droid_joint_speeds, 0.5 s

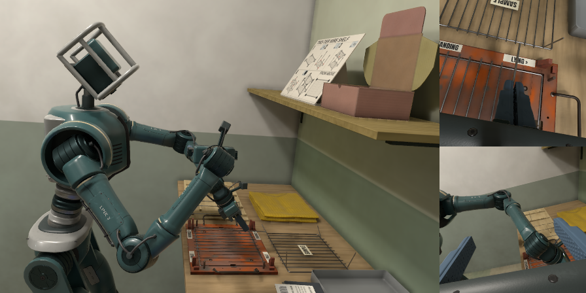R joints 39 28 3 108 -65 89 -34, 417 -149 441, -2 100 -9, 100 1 0, 110. L joints 81 13 -103 83 -138 67 87, 587 11 122, 62 1 -78, 0 -100 0, 2. Torso joints 449. Base. Camera 304 -1225 691, 13 97 -21, 99 -11 9

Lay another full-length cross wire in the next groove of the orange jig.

[0.00, 0.00, 0.01, -0.01, 0.01, 0.00, -0.01, 0.00, 0.00, -0.01, 0.00, -0.01, 0.00, 0.00, 0.00, 1.00, 0.000, -0.004, -0.031, 0.035]
